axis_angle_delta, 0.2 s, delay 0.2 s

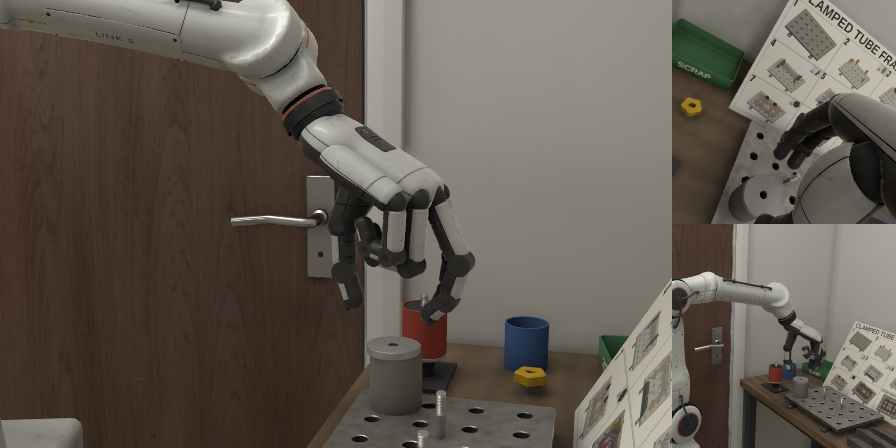R 572 -82 150, 0 2 -100, 88 -48 -1, 68, tips 21 22 177, 34 111 179, 9 111 178, -14 57 94, -31 56 84. Camera 457 -957 388, 6 98 -18, 100 -7 -1

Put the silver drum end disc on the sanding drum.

position: 0.0 -0.1 -0.6; rotation: -0.62 0.03 0.78 0.7; gripper: 6.9; thumb: 0.0 0.0 0.0; index: 0.0 0.0 0.0; ring: 0.0 0.0 0.0; little: 0.0 0.0 0.0
